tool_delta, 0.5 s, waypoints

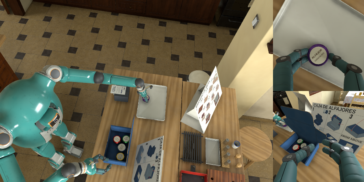R -102 1309 340, 76 57 31, 38 0 -93, 20, tips 0 -19 145, 12 18 146, -12 18 146. L 147 1550 919, 27 96 5, 32 -4 -95, 50, tips 0 34 145, 12 -34 147, -12 -33 146. Base. Camera 2356, 4 84 53, 100 -5 0

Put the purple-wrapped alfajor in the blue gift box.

R500500500500500500501t500500500i500500500m500500500 L377603399475499530486t500494499i500505500m500504499 B500500500
